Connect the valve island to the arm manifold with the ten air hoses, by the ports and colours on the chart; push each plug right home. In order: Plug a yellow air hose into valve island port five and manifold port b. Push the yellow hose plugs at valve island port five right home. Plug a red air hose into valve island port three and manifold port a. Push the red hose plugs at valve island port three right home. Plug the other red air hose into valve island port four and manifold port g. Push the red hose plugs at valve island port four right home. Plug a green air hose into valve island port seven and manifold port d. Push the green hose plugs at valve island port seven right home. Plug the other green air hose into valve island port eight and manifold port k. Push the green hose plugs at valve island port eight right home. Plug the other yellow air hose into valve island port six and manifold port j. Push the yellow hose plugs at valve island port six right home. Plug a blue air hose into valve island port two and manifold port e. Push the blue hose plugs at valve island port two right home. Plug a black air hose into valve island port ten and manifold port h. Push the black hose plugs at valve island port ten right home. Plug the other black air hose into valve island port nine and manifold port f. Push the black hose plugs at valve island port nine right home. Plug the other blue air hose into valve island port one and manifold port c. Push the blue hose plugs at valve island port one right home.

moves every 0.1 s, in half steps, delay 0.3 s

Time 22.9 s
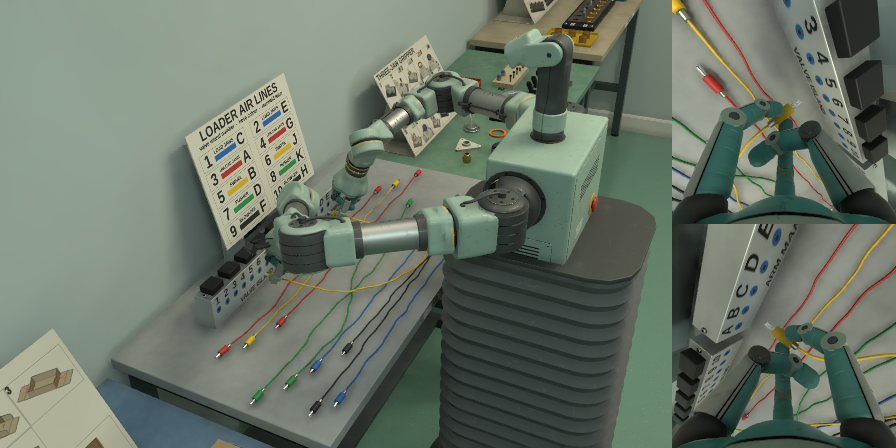C532 R482767684466592517583538460019t500528602i512503644m488504645e558698716 L445768622470593519420464548018t500473599i512497644m489496644e474694543

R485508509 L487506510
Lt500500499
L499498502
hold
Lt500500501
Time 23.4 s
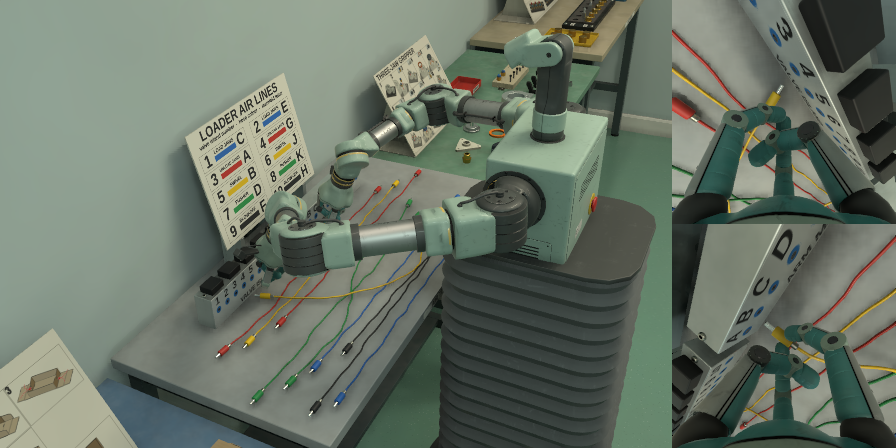C532 R475772685465592515584538462019t500528601i512503644m488504645e555703713 L440773625470593521423464552011t500473599i506497641m495496641e474698547

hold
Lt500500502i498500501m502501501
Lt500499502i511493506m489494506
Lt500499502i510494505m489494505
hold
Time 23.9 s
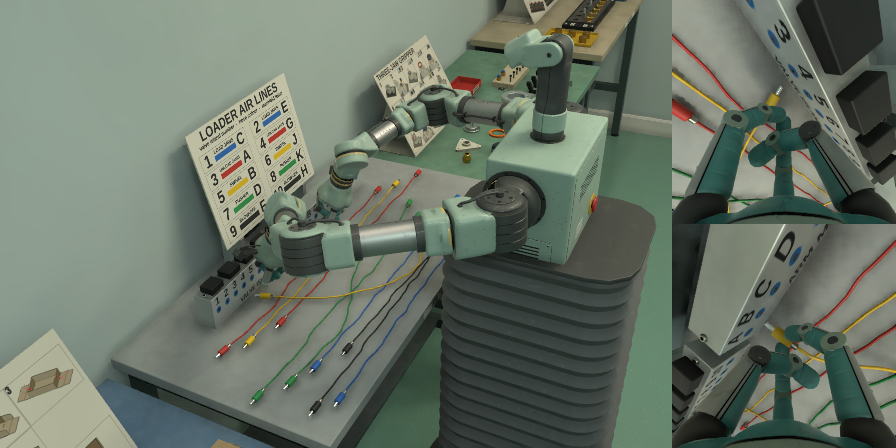C532 R475772685465592515584539462019t500528602i512503644m488504645e555703713 L440773625470593521423463552011t500473600i506497642m494496642e474698547

Lt500500498
Lt500501497
Lt500501498
hold
hold
Lt500500501
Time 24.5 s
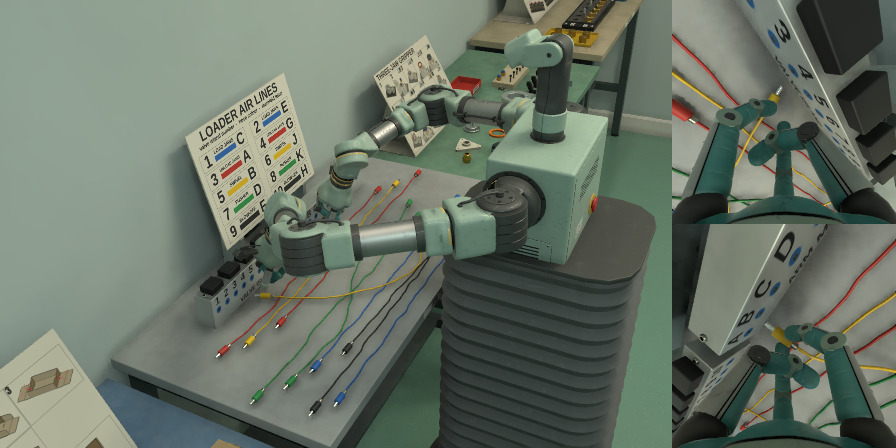C532 R475772685465592515584539462019t500528601i512503644m488504645e555703713 L440773625470593521423463552027t500472599i516491647m484490647e474698547

hold
Lt500499502
Lt500499502
Lt500499502
Lt500500501
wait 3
L504496501
hold
hold
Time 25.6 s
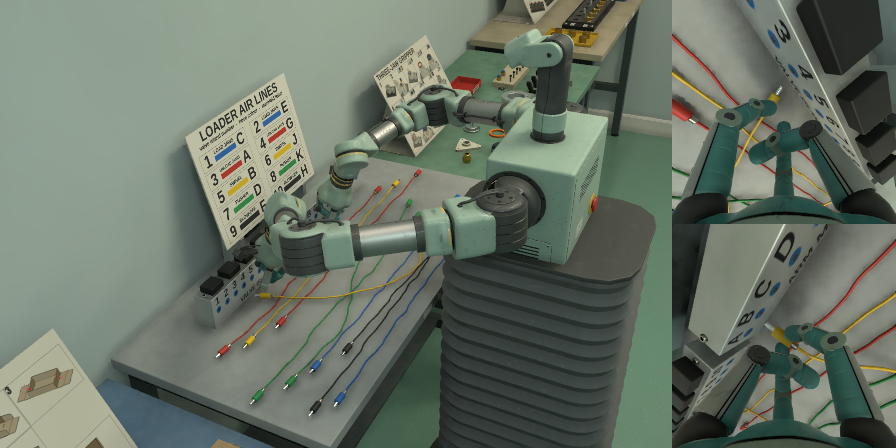C532 R475772685465592515584539462019t500528601i512503644m488504645e555703713 L440773625470593521423463552028t500472602i516491647m484490647e474698547

hold
R508484496
R516470493
R529456487
R538456485
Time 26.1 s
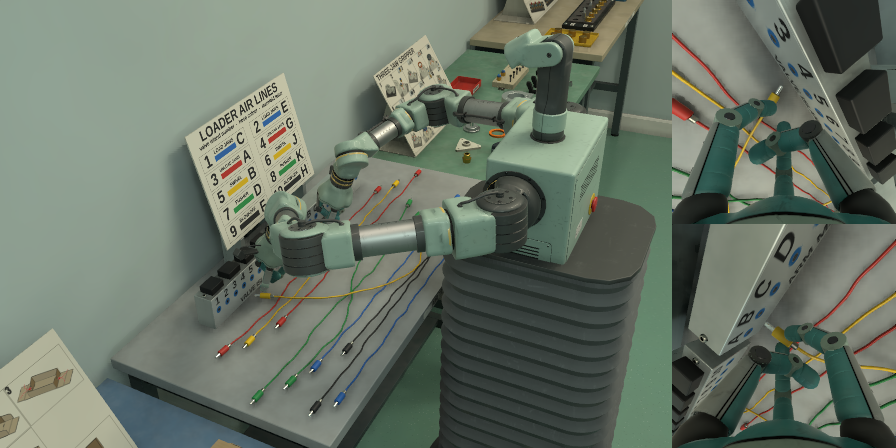C532 R475772685465592515584539462019t500528602i512503644m488504645e555703713 L440773625470593521423463552028t500472602i516491647m484490647e474698547

R526486490
R504520501
R486538511
R476534517
R479520514
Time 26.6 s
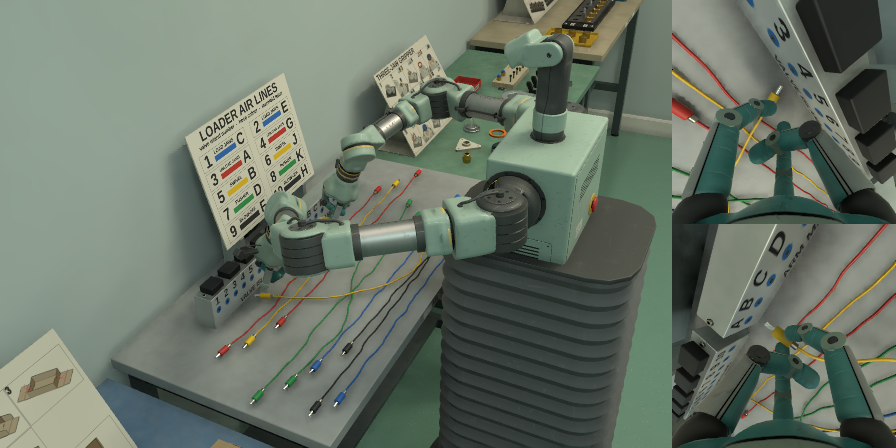C532 R479768683464592515584539462019t500528601i512503644m488504645e556700715 L440772625470593521423463552028t500472602i516491647m484490647e474698547

R485506509
hold
R499498502
hold
hold
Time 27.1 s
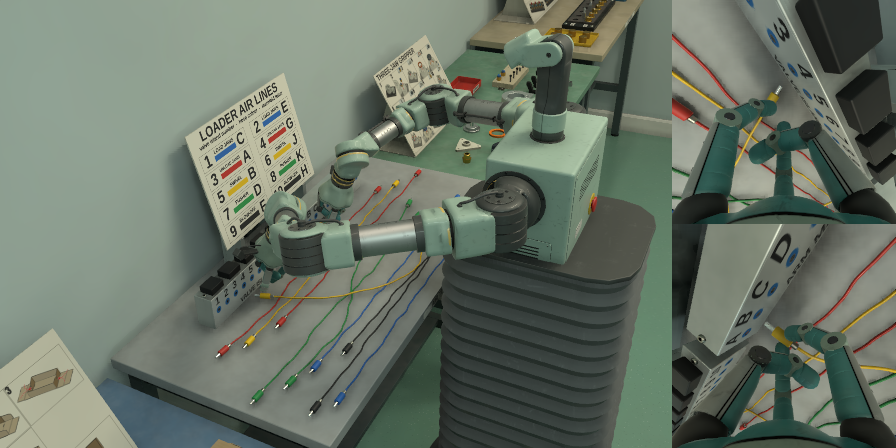C532 R475773686465592515584539462019t500528602i512503644m488504645e555703713 L440773626470593521423463552027t500472602i516491647m484490647e474698547

hold
hold
hold
hold
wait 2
R503498503
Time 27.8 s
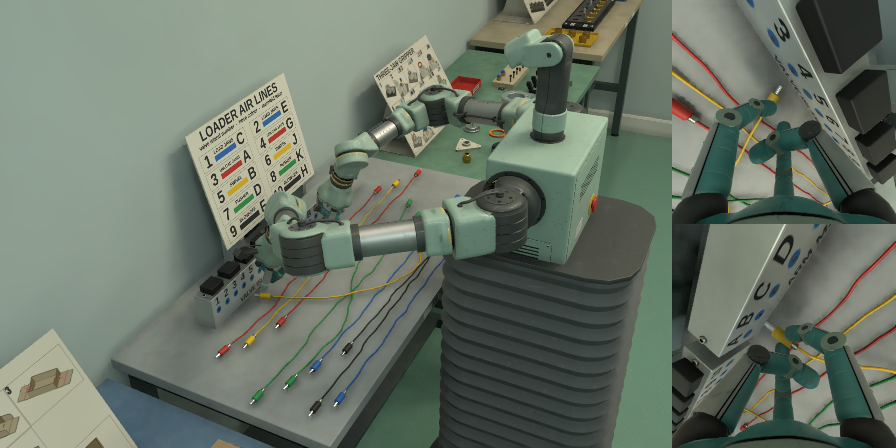C532 R475773686465592515584539462019t500528602i512503644m488504645e555703713 L440773625470593521423463552027t500472602i516491647m484490647e474698547

hold
hold
hold
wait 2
R502496504t500500501
R501496506
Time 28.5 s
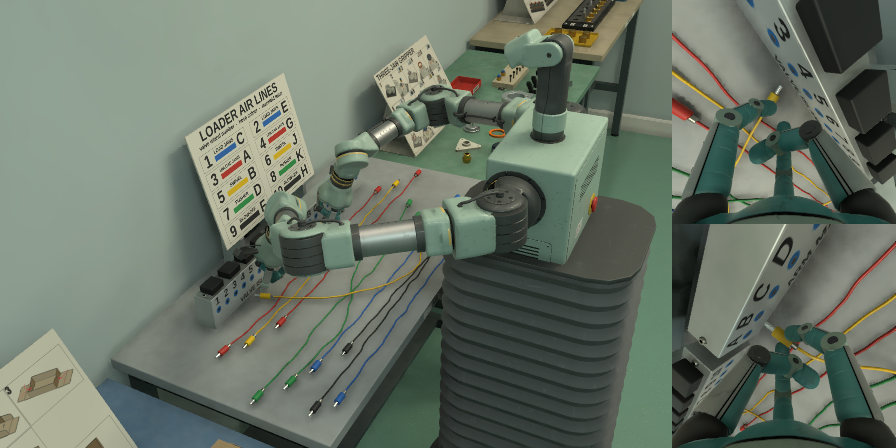C532 R475773686465592515584539462019t500528601i512503644m488504645e555703713 L440773626470593521423463552028t500472602i516491647m484490647e474698547

R497496510
R492496509t500500499
R490496510t500500498
R489498507
R489498504500506500500
R487498503501512498500
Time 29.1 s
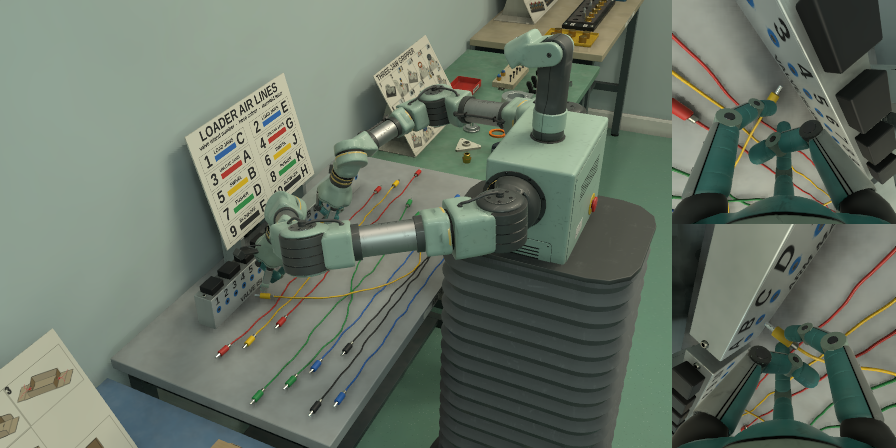C532 R474773687464592515584539462019t500528602i512503644m488504645e555703713 L440773626470593521423463552028t500472602i516491647m484490647e474698547

hold
hold
hold
hold
hold
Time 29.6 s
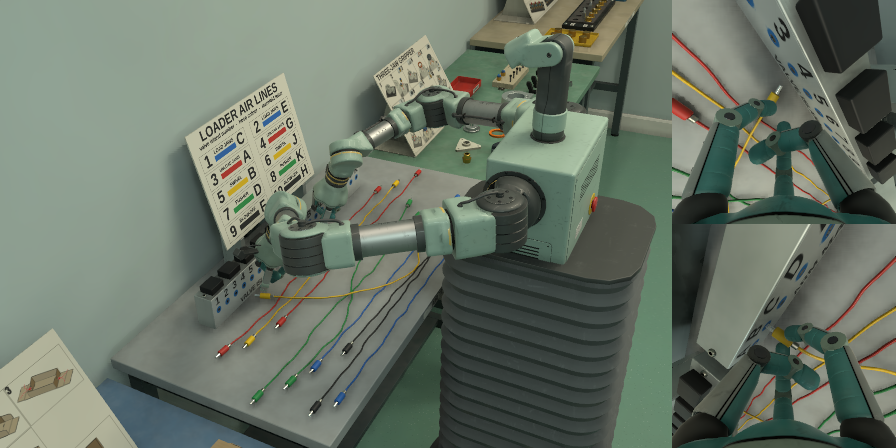C532 R472773688466593517583538459019t500528600i512503644m488505645e553703711 L440773625470593521423463552028t500472602i516491647m484490647e474698547

hold
Ri488497495m511495496
Ri481493488m518491488
hold
Rt500500501
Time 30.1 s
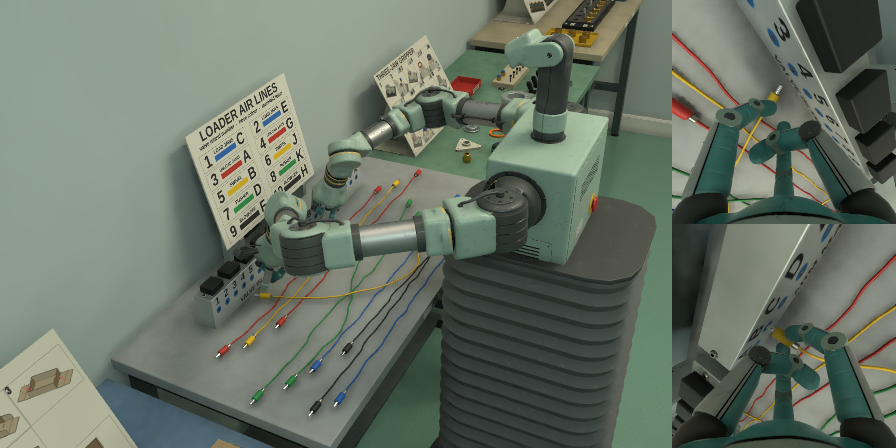C532 R472773688466593518583538458019t500528601i512503644m488505645e553703710 L440773626470593521423463552028t500472602i516491647m484490647e474698547

Ri482497490m518495490
Rt500500502
hold
hold
hold
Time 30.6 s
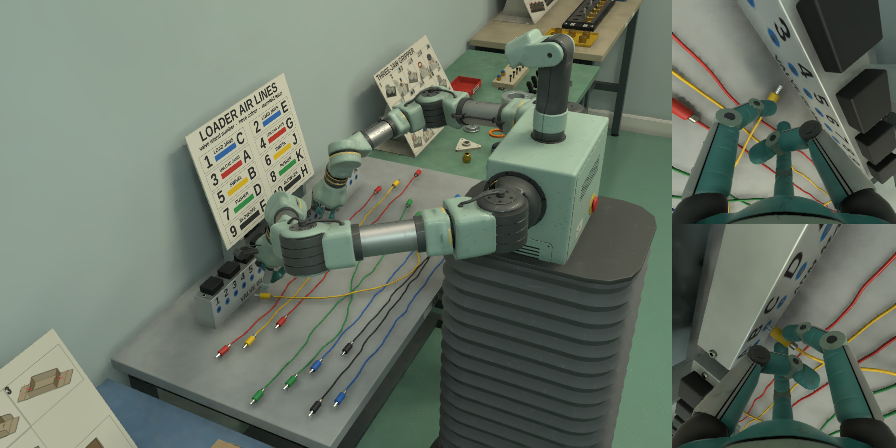C532 R472773688466593517583538458018t500528601i511500643m488503644e553703710 L440773625470593521423463552027t500472602i516491647m484490647e474698547

hold
hold
hold
hold
hold
R495494503502504501500
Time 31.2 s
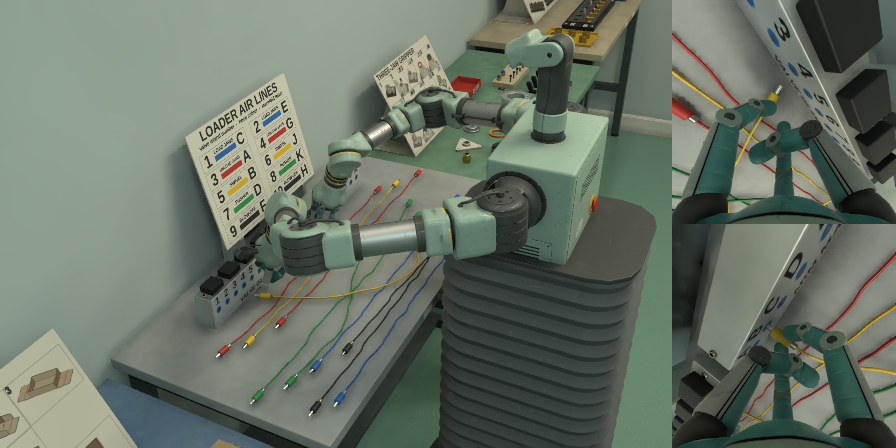C532 R472773688466593517583538458018t500528603i511500643m488503644e553703710 L440773625470593521423463552028t500472602i516491647m484490647e474698547

R491494505500506500500
R485492509
R482492509
R482490509
R481490511
R483492512
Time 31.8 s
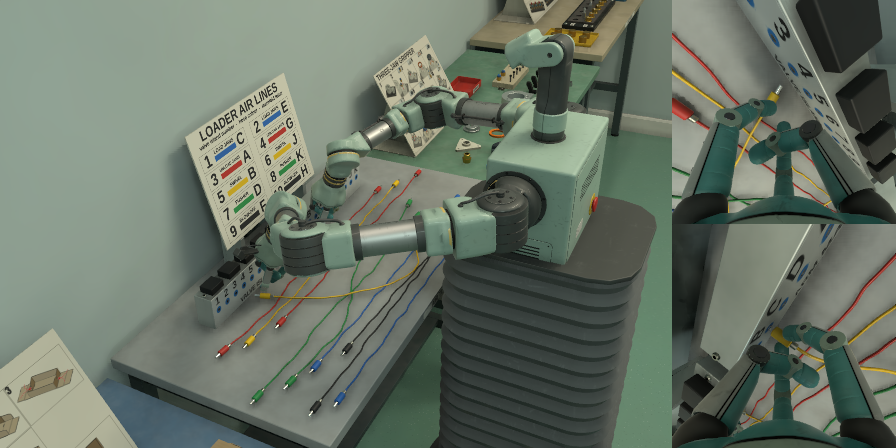C532 R471773688467593518582537456018t500528603i511501643m488503645e552703710 L440773625470593521423463552028t500472602i516491647m484490647e474698547

R483494512
R487496510
hold
hold
R495496506502500504500
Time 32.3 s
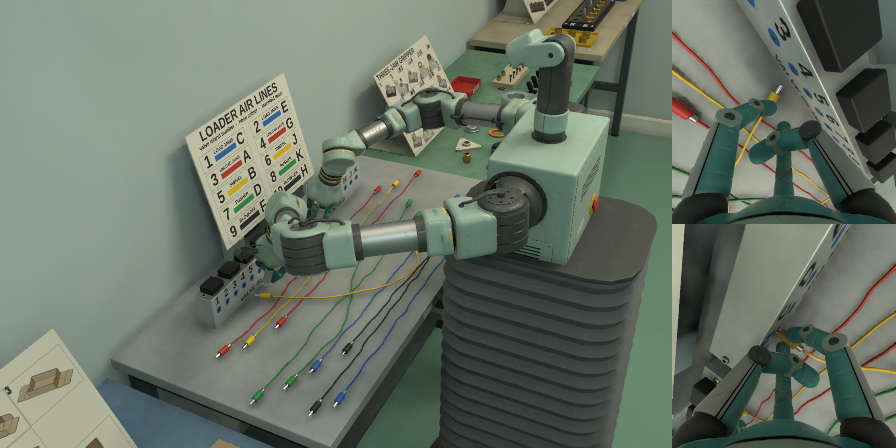C532 R469772689468593518582537456018t500528603i511506644m489505645e550703708 L440773625470593521423463552028t500472602i516491647m484490647e474698547

hold
hold
hold
hold
hold
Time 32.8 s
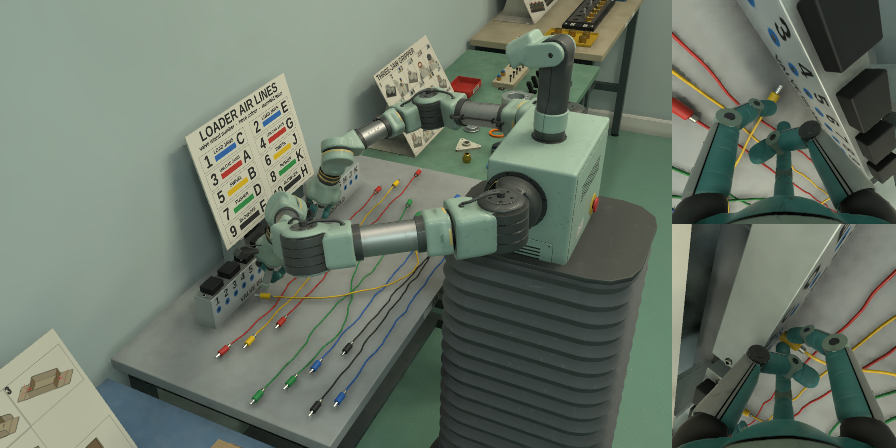C532 R468772690467593518582537456019t500528603i510506644m489505645e550703708 L440773625470593521423463552028t500472602i516491647m484490647e474698547

hold
R495496506502500504500
R492496507503500505500
hold
R492496507503500505500
hold
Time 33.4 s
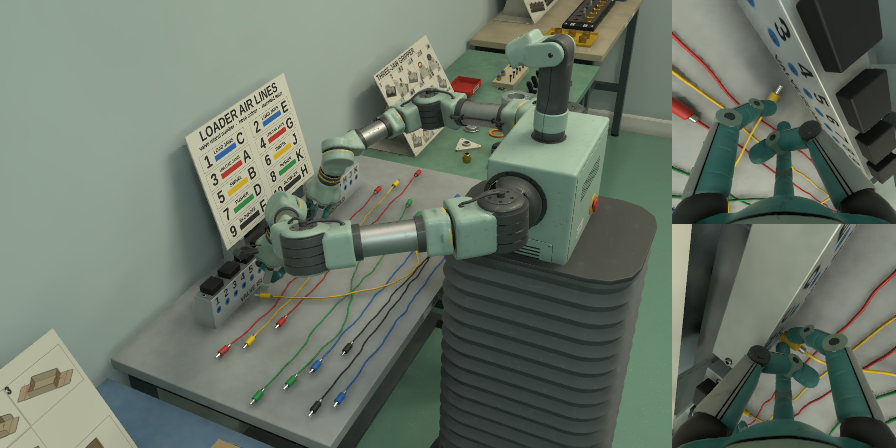C532 R468772690467593518581538456019t500528603i510506644m489505645e550703708 L440773625470593521423463552027t500472602i516491647m484490647e474698547

R495496506
L502498501
hold
hold
hold
